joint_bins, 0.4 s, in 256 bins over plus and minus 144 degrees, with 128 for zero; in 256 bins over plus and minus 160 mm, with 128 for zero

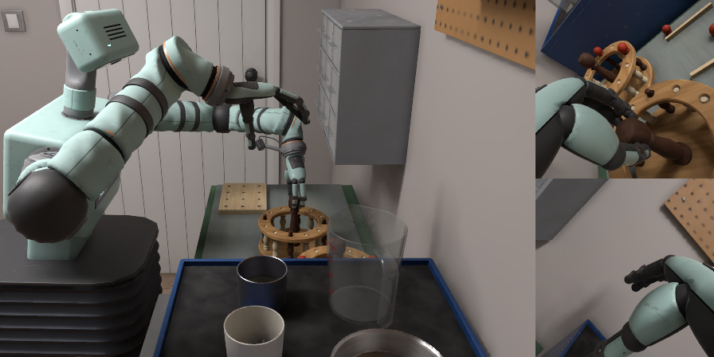R joints 91 92 -34 124 103 -87 77, 496 -235 444, 43 8 -90, 88 17 43, 81, tips 13 -10 103, 18 89 104, 3 90 105. L joints 74 52 -49 96 114 -78 2, 545 91 156, 0 0 -100, -28 96 0, 25, tips 14 -20 105, 20 -58 105, 4 -58 105. Torso joints 182. Base. Camera 484 -1071 710, -1 92 -39, 100 1 0

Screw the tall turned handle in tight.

128 128 128 128 128 128 128 255 128 128 128 128 128 128 128 128 128 129 126 129 123 136 122 117 102 128 134 128 128 124 128 128 123 128 128 128 128 128
